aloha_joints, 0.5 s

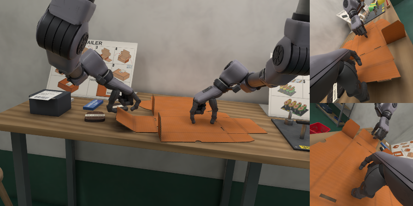R joints 2 -1 69 -142 74 79, 361 -60 17, 0 0 -100, 1 100 0, 40, tips 16 7 124, 24 80 125, 5 44 73, -11 40 65, -27 38 59. L joints -10 22 76 -111 61 87, 345 241 41, 4 -6 -100, -41 91 -7, 31, tips 14 -14 109, 24 -77 109, 5 -44 75, -11 -40 66, -27 -38 60. Torso joints 648. Base. Camera -601 171 371, 96 -4 -29, -3 -100 6
[-0.171, 0.392, 1.324, -1.929, 1.062, 1.526, 0.33, 0.014, -0.014, 0.109, 0.024, -0.077, 0.109, 0.005, -0.044, 0.075, -0.011, -0.040, 0.066, -0.027, -0.038, 0.060, 0.029, -0.016, 1.198, -2.483, 1.289, 1.373, 0.41, 0.016, 0.007, 0.124, 0.024, 0.080, 0.125, 0.005, 0.044, 0.073, -0.011, 0.040, 0.065, -0.027, 0.038, 0.059, 0.648, 0.000, 0.000, 0.000]

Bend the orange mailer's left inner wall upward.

[-0.176, 0.383, 1.331, -1.930, 1.062, 1.533, 0.26, 0.017, -0.020, 0.106, 0.023, -0.077, 0.109, 0.005, -0.044, 0.074, -0.011, -0.040, 0.066, -0.027, -0.038, 0.059, 0.024, -0.011, 1.171, -2.473, 1.266, 1.352, 0.50, 0.015, 0.004, 0.125, 0.024, 0.089, 0.126, 0.005, 0.044, 0.073, -0.011, 0.040, 0.066, -0.027, 0.038, 0.059, 0.647, 0.000, 0.000, 0.000]
